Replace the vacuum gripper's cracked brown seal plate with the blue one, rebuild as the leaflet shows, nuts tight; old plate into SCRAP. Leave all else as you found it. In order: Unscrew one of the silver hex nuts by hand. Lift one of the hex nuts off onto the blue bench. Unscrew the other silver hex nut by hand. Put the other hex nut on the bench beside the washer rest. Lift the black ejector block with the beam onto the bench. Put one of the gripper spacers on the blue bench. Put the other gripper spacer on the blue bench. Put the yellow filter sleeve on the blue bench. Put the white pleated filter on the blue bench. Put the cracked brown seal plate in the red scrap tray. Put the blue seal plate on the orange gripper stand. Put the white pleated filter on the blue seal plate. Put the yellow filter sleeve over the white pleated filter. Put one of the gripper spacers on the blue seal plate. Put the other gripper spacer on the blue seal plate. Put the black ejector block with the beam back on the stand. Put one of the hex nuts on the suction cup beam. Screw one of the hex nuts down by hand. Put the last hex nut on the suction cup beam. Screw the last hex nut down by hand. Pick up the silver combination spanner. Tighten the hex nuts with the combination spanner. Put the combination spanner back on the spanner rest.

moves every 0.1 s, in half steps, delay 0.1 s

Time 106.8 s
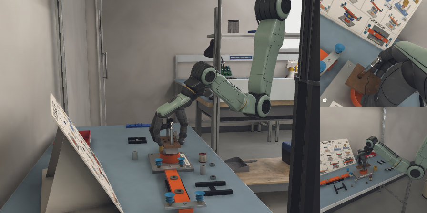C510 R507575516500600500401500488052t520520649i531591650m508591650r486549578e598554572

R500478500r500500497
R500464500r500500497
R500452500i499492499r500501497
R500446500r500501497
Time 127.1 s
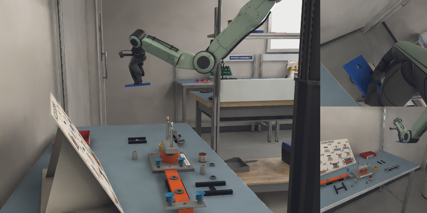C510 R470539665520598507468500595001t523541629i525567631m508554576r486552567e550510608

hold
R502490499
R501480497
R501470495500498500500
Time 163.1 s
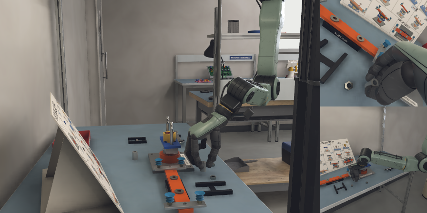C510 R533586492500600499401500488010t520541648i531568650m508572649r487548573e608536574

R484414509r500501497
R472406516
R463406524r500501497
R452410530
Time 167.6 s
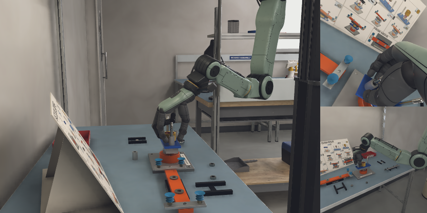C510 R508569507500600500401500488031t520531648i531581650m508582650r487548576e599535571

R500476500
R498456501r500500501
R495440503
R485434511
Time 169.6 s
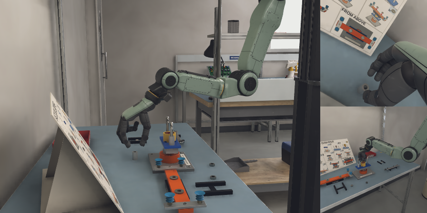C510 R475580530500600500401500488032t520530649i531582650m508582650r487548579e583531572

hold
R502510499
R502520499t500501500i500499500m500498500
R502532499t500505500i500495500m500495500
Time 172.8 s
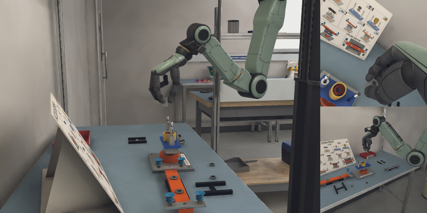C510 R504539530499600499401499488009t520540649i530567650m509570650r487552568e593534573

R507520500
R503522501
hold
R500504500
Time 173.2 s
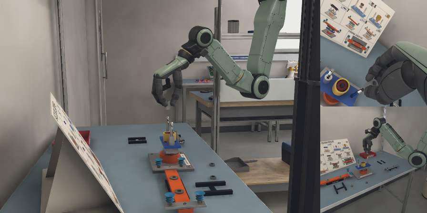C510 R506543530500600500401500488009t520540649i530567650m509570650r487552568e596535574

hold
Rt499511497i500497499
hold
R500504500503500501500
R500510500t499509497m499494497
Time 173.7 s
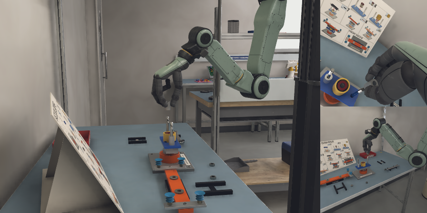C510 R505543530500600500401500488009t520540649i531567650m509570650r487552568e596535575

R501518497507500500500t499508498i499498500m499495498
R501524497509500499500
R499520498507500500500
R500514500
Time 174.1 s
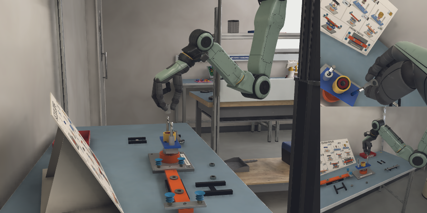C510 R506547530500600505401501488010t520540649i531567650m508570650r487552568e597535574

R500510500503500501500
R500512500
R500518500
R500526500
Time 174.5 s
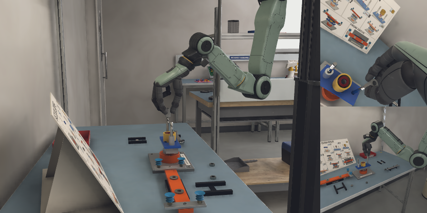C510 R505550530499600507401500488010t519540649i531567650m508570650r487552568e598535575

R500538500t499509497
R500546500t499510497i499496498m500494497
R501550502t499507498i500498499m500495498
R501548502t499508498i500497499m500494498
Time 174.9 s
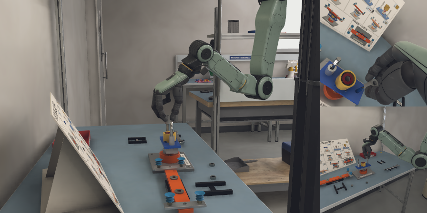C510 R505558530500600507401501488009t519540649i531567650m508570650r487552568e601536577

R500542500
R500534500t500507498m500495498
R500524500t500502499i499499499m500498499
R502516499t500499500i500501500m500500499
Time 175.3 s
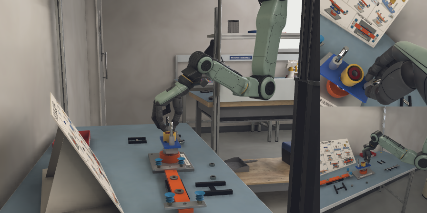C510 R505567530500600507401501488009t519540649i531567650m508570651r487552568e604536578

Rm500501500
Ri500502500m500501500
Rt500499500m500501500
Rt500497500i500504500m500503500
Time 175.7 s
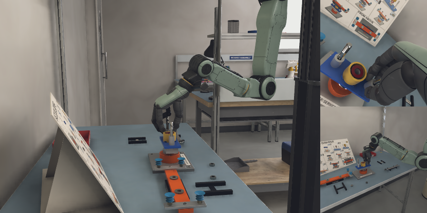C510 R505569530500600507401500488013t519538649i531568650m508572651r487552568e604536579

Rt500493500i500510500m500508500r500499503
Rt500491500i500512500m500510499r500499506
Rt500494500m500507499r500499506
Rt501498500r500499506
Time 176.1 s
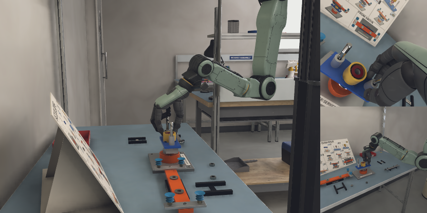C510 R505569530500600507401500488027t519532649i531578650m508579650r487551571e604536579

Rt501501500i500501500m500499500r500498505
R500492500t500498500i500503500m500503500r500498505
R500480500t500494500i500506500m500506500
R499462498t500491500i500509500m500510500
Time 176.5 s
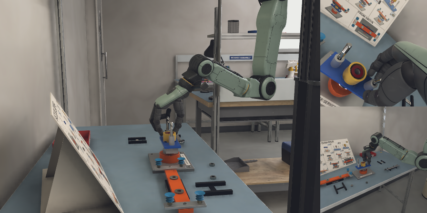C510 R505569530500600507401500488033t519530649i531582650m508582650r487549578e604536579

R500448496t500489500i500511500m500511500
R501444481t500490500i500510500m500510500
R502450467499500498500t500493500
R501470446
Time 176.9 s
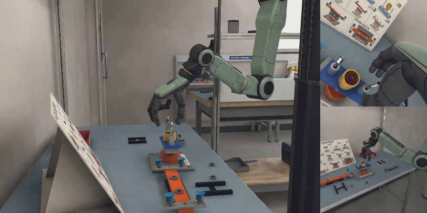C510 R506558528499600507401500488057t519518649i531594650m508595650r487548579e601536576

R503492429497500499500
R504510415
R503520406497500499500
R504524403
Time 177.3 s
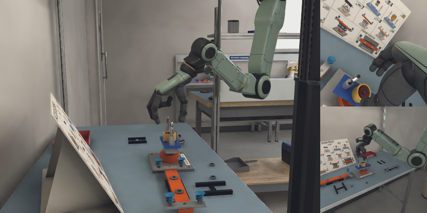C510 R506556513500600505401500488063t519515649i531597650m508598650r487548579e595534569

R504524403496502500500
R504524403
R504524403496500500500
R504524403
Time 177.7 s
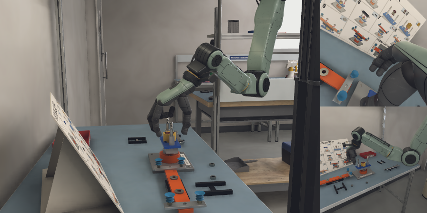C510 R507561492500600504401501489063t519515649i531597650m508598650r487548579e591530558

R504524403496500500500
R504524403
R504528407496500500500
R504536419
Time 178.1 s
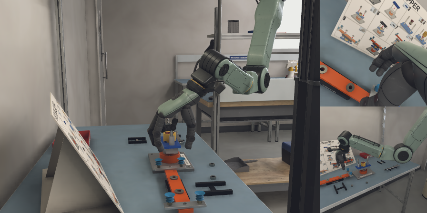C510 R508567470501600502401501489063t519515649i531597650m508598650r487548579e587524546

R502546439497500502500
R500552463
R502552483
R500542496
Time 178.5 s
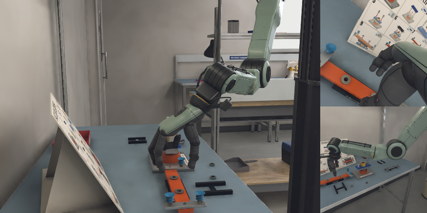C510 R509576456500600501401500489063t519515649i531597650m508598650r487548579e584519536

R498526501
R499512503
hold
hold
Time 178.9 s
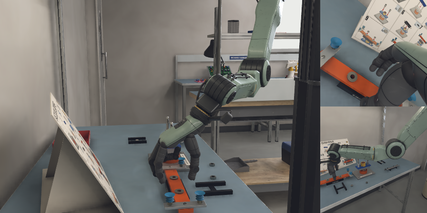C510 R509583455500600501401500489063t519515649i531597650m508598650r487548579e584518536

hold
R500510500
R500520500t500504500i500498500m500498500
R500532500t500507500i500495500m500495500
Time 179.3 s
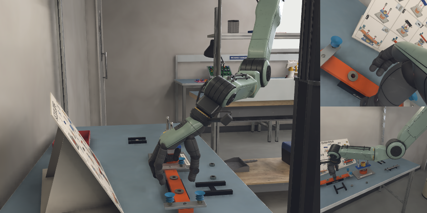C510 R509584455500600501401500489063t519515649i531597650m508598650r487548579e584518536

R500540500498500501500
R500534500t500505500i500495500m500495500
R500522500t500504500i500495500m500495500
Ri500495500m500495500
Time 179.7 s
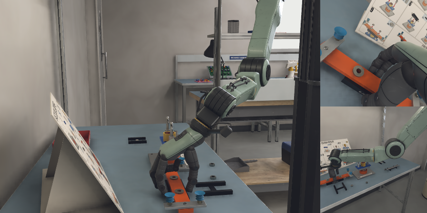C510 R509591455500600500401500489050t519522649i531591650m508592650r487548579e584518535

R501502502t500499500i500495500m500495500
Rt500504499i499498500m500499500
Rt501515497i499494499m500494498r500500498
Rt502525495i499490498m500490497r500500496
Rt502527493i499488497m500488496
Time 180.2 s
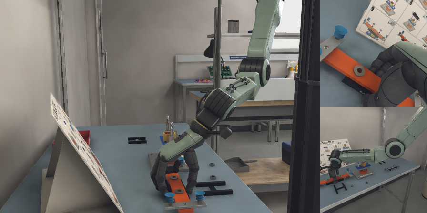C510 R509592455500600500401500489046t519523649i531589650m508589650r487548579e583518535

Rt502527493i499486497m499487496r500500496
R498492501r500500497
R498484501r500500497
R499470498r500501497
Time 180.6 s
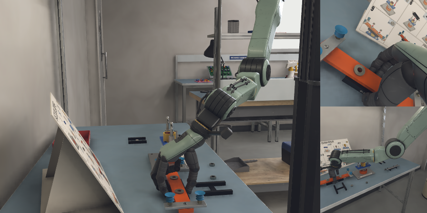C510 R509592455500600500401500489044t520525648i531588650m508588649r487548574e584518535

R499454498
R500432500r500501497
R500420500
R500414500r500501497
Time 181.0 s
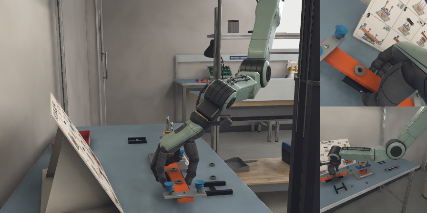C510 R509584455500600500401500489044t519525648i531588650m508588650r487549571e584519536

R500412504
R498410513
R498414524r500502499
R497422543
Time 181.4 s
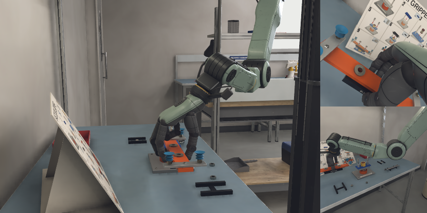C510 R509565456499600499401499489044t519525648i531588650m508588650r487550568e584519537

R495434560
R493450573
R491464581
R491472584
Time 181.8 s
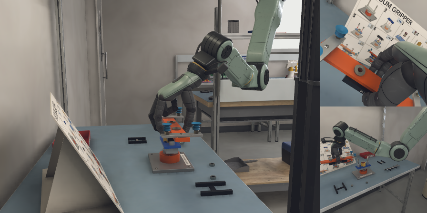C510 R508552468499600499401499489044t519525648i531588650m508588650r487552567e585523543

R492476586
R493478587
R493480587
R492478586
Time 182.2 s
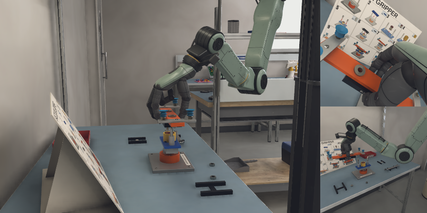C510 R506547487500600499401499489044t519525648i531588650m508588650r487552567e587528553

R493478585502498499500
R492478586
R493480585
R494482577
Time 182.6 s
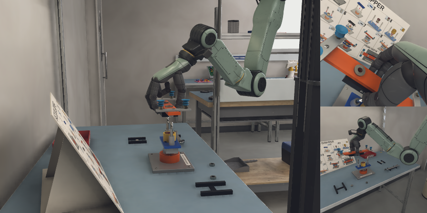C510 R504543506500600499401500488044t519525648i531588650m508588650r487552567e589531563

R493488568
R496502553
R497520539
R498530524
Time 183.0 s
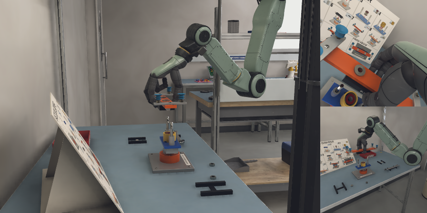C510 R502542521500600499401500488044t519525648i531588650m508588650r487552567e591533569

R500534512
R500526504
R501516502
R500504500
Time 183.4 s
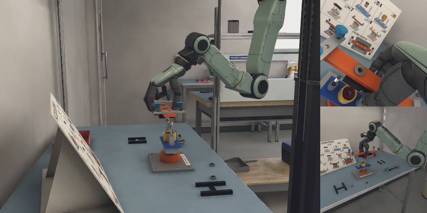C510 R502550524500600500401500488044t519525648i531588650m508588650r487552567e595534573

hold
hold
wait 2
R503494501
hold
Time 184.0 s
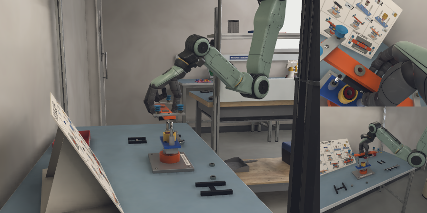C510 R502551524500600500401500488044t519525648i531588650m508588650r487552567e595534573

hold
hold
R506494494
R509494488
R517496481
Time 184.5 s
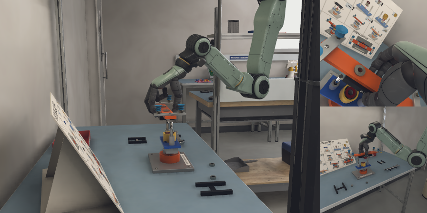C510 R503551523500600500401500488044t519525648i531588650m508588650r487552567e595534573

R520496475
R519496477502500499500
R513496486
hold
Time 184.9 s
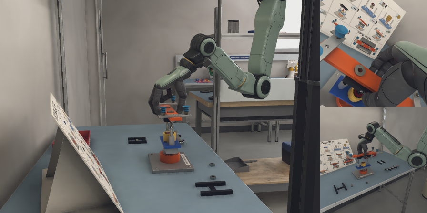C510 R507551518500600501401500488044t519525648i531588650m508588650r487552567e596534572

R502496499
R500498500
R500502500
R501504502
